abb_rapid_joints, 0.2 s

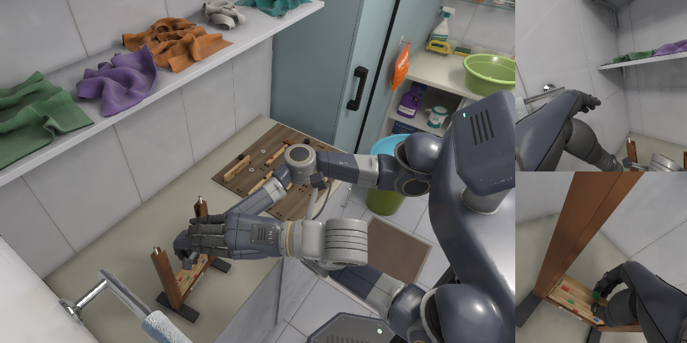R joints -2 84 -96 46 54 -69 76, 678 -8 940, 0 1 -100, 95 -31 0, 10, tips 15 34 124, 24 59 125, 7 59 125, -10 43 56, -22 42 51. L joints -38 77 24 117 -33 -104 2, 511 125 1321, 62 -34 -71, -78 -34 -52, 96, tips 15 12 123, 21 -106 124, 4 -106 125, -13 -107 122, -28 -104 102. Torso joints 604. Base. Camera 379 486 1852, 13 -70 -70, -98 -18 0
T_ROB_R: MoveAbsJ [-1.6,83.9,-96.2,46.1,53.8,-68.6,76.0], vmax, fine, tool0;
T_ROB_R: g_MoveTo 10.0;
T_ROB_R: Set_thumb [15.4,34.0,124.3];
T_ROB_R: Set_index [24.0,59.0,125.4];
T_ROB_R: Set_middle [7.0,59.0,125.1];
T_ROB_R: Set_ring [-10.3,42.8,56.0];
T_ROB_R: Set_little [-22.1,42.0,50.9];
T_ROB_L: MoveAbsJ [-38.0,77.1,23.8,117.1,-33.0,-104.0,2.1], vmax, fine, tool0;
T_ROB_L: g_MoveTo 96.0;
T_ROB_L: Set_thumb [15.1,12.0,123.1];
T_ROB_L: Set_index [21.1,-105.7,124.2];
T_ROB_L: Set_middle [4.0,-106.2,125.3];
T_ROB_L: Set_ring [-12.5,-106.9,121.5];
T_ROB_L: Set_little [-28.1,-104.4,102.2];
Set_torso [603.7];
Set_base [0.0,0.0,0.0];

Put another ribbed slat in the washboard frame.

T_ROB_R: MoveAbsJ [-1.7,83.6,-96.3,45.9,53.6,-68.3,76.1], vmax, fine, tool0;
T_ROB_R: g_MoveTo 0.0;
T_ROB_R: Set_thumb [17.0,45.7,120.6];
T_ROB_R: Set_index [23.1,53.5,123.6];
T_ROB_R: Set_middle [6.4,53.2,122.6];
T_ROB_R: Set_ring [-10.7,42.2,55.8];
T_ROB_R: Set_little [-21.5,41.6,51.0];
T_ROB_L: MoveAbsJ [-38.0,77.1,23.9,117.1,-32.9,-103.9,2.1], vmax, fine, tool0;
Set_base [0.0,-0.1,0.0];
